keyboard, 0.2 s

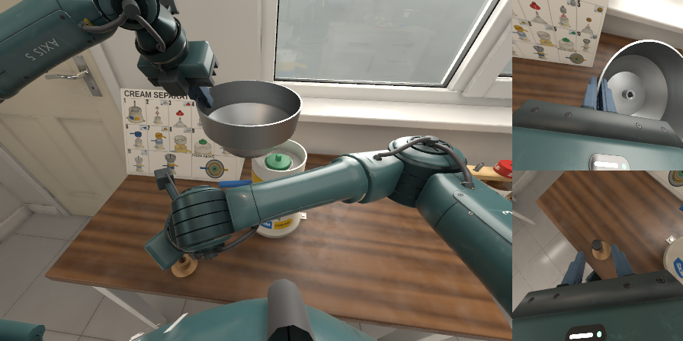R -155 370 211, -46 82 35, 61 0 79, 46. L -106 179 409, 18 84 51, 97 -8 -22, 5. Base. Camera 532, 0 67 74, 100 0 0

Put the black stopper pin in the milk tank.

L> d41 f7 x5
